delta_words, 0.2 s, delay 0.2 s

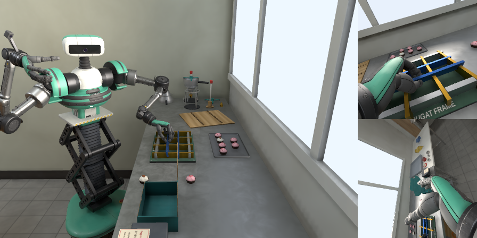R -502 164 1064, 100 4 8, 5 40 -92, 96, tips 15 -12 123, 21 106 124, 4 106 125, -13 107 122, -28 104 102. L -64 614 1332, 28 86 -43, -95 31 -1, 3, tips 15 -38 124, 23 -56 125, 7 -56 125, -10 -43 56, -22 -42 51. Base. Camera 660, 0 35 94, 100 0 0

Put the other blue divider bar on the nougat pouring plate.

R right 0 L right 1 down 7 tipleft 9 close 3t501486495i499506498m499508496r500500500l500500500 B500500500
